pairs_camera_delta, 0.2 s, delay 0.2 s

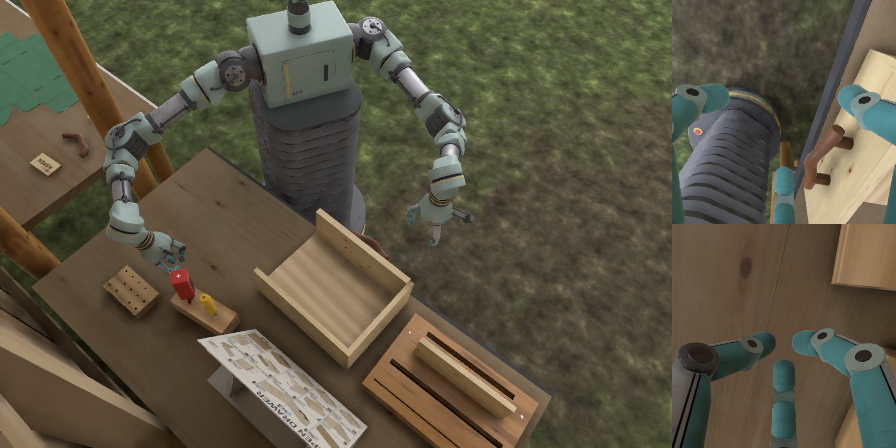R -479 114 1434, 27 45 85, -80 60 -6, 17, tips 0 -16 147, 14 8 147, -14 8 147. L 268 13 1376, -2 53 85, 5 85 -53, 90, tips 0 53 146, 46 -26 147, -46 -26 147. Base. Camera 2141, 2 -52 -86

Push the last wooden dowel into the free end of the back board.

R: position x=-122 y=+27 z=-15 rotation rx=-6.3 ry=-16.8 rz=+1.6 grip=+1 thumb thumb_x=+0 thumb_y=-1 thumb_z=+1 index index_x=+0 index_y=+1 index_z=+0 middle middle_x=+1 middle_y=+0 middle_z=+0 | L: position x=+0 y=+0 z=+0 grip=+1 thumb thumb_x=+0 thumb_y=+1 thumb_z=+1 index index_x=+0 index_y=+0 index_z=+0 middle middle_x=+0 middle_y=+0 middle_z=+0 | base forward=+0 left=+0 turn_left=+0.0
